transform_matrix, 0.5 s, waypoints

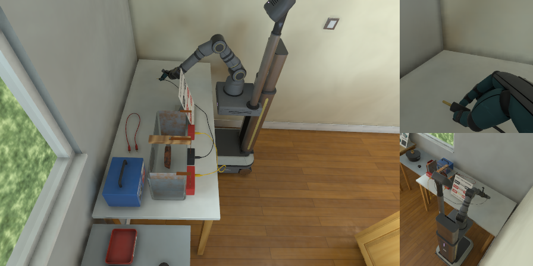R 583 -54 884, 66 -2 -75, -5 -100 -2, 1, tips 13 31 104, 14 52 105, 5 38 53. Base. Camera 387 1324 1906, -6 -65 -76, -100 1 7
matrix: 0.751 -0.047 0.659 0.583 -0.047 -0.999 -0.017 -0.054 0.659 -0.018 -0.752 0.884; gripper: 0.001; thumb: 0.013 0.031 0.104; index: 0.014 0.052 0.105; middle: 0.005 0.038 0.053
base: 0.000 0.000 0.000

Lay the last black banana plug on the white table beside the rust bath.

matrix: 0.685 0.291 0.668 0.502 0.204 -0.957 0.207 -0.047 0.699 -0.006 -0.715 0.940; gripper: 0.000; thumb: 0.017 0.056 0.092; index: 0.018 0.026 0.093; middle: 0.005 0.038 0.052
